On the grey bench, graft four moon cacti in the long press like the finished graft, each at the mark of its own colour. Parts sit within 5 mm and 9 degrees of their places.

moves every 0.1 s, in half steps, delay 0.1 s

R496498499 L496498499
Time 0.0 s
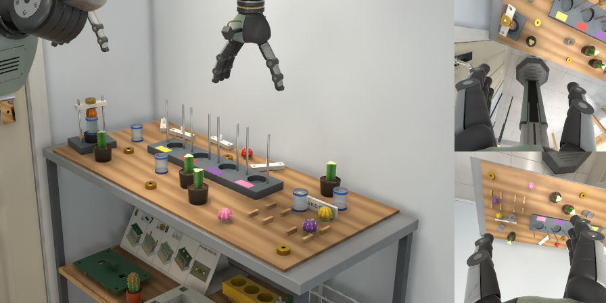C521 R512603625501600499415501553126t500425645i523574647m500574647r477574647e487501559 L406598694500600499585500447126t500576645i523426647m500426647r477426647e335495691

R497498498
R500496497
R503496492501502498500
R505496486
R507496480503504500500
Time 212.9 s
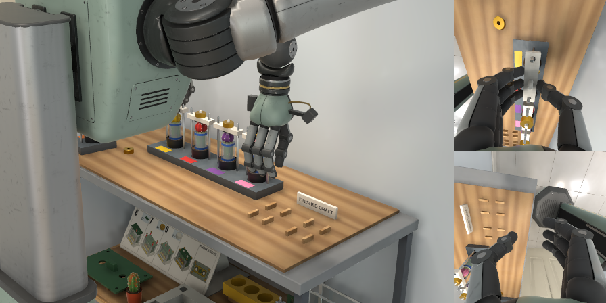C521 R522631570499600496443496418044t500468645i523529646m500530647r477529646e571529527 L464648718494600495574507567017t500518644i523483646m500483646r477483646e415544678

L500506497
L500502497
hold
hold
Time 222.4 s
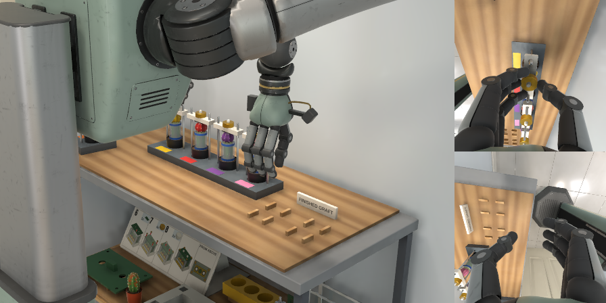C521 R522631570499600496443496418044t500468645i523529646m500530647r477529646e571529527 L463645719498600497574504568026t500521645i523490645m500477648r477490645e410545678

Lt500502500i500498500m500499499r500498500
Lt500503500i500497500m500498500r500497500
L498496496t500506500i500492501m500495500r500492501
L498492496t500508500i500486501m500493500r500486501
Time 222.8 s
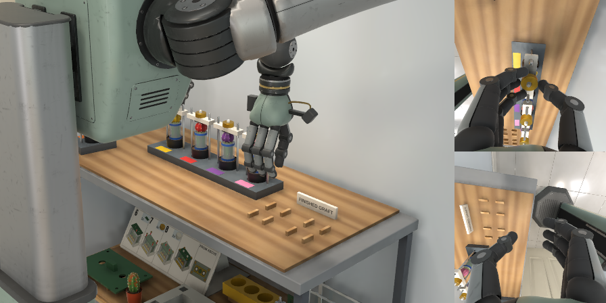C521 R522631570499600496443496418044t500468645i523529646m500530647r477529646e571529527 L463645719498600497574504568029t500523645i523488645m500475647r477487645e410545678

L495476494t500508500i500486501m500494499r500486501
L491454488t500505500i500490501m500497499
L475434474m500500499
L455422453i500497500m500501500r500497500
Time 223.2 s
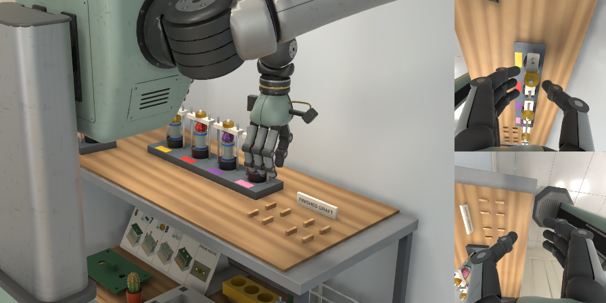C521 R522631570499600496443496418044t500468645i523529646m500530647r477529646e571529527 L462640718498600498574503568043t500531645i523474646m500469647r477473646e408543678

L439422441e422460484
L433432437497500500500e423466479
L444456445
L460486460
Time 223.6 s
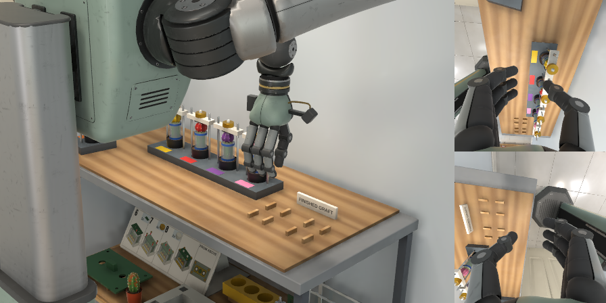C521 R521631570499600496443496418044t500468645i523529646m500530647r477529646e571529527 L450624708498600498574503567043t500531645i523471646m500470647r477471646e389536675

L480502477
L493502490
hold
hold
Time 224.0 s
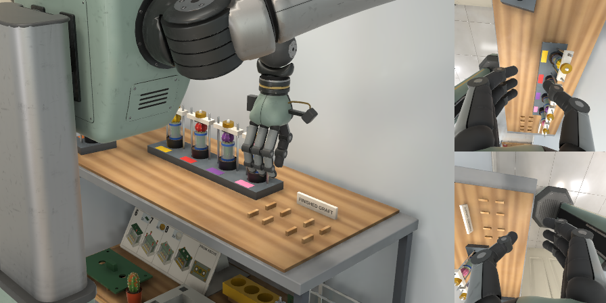C521 R522631570499600496443496418044t500468645i523529646m500530647r477529646e571529527 L445623702498600497574504568043t500531645i523471646m500470647r477470646e383537673

hold
hold
hold
hold
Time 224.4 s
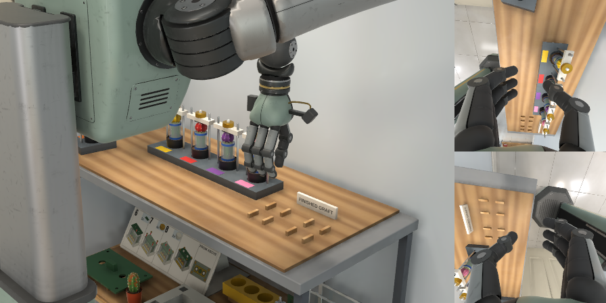C521 R521631570499600496443496418044t500468645i523529646m500530647r477529646e571529527 L445623702498600497574504568043t500531645i523471646m500470647r477470646e382537673

hold
L500498497
hold
hold
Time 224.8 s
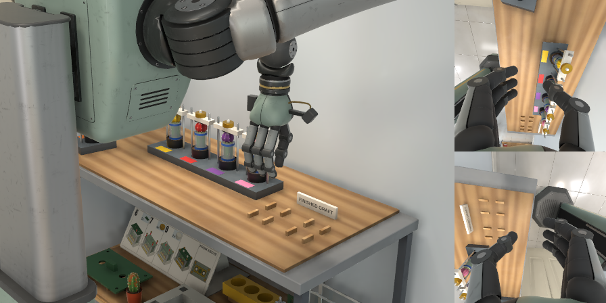C521 R522631570499600496443496418044t500468645i523529646m500530647r477529646e571529527 L445623702498600497574504567043t500531645i523471646m500470647r477470646e383537673

hold
hold
hold
hold
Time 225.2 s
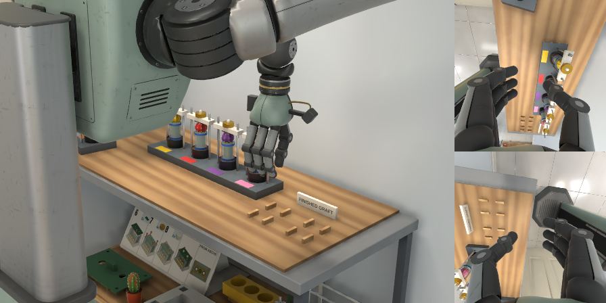C521 R522631570499600496443496418044t500468645i523529646m500530647r477529646e571529527 L445623702498600497574504568043t500531645i523471646m500470647r477470646e383537673

done
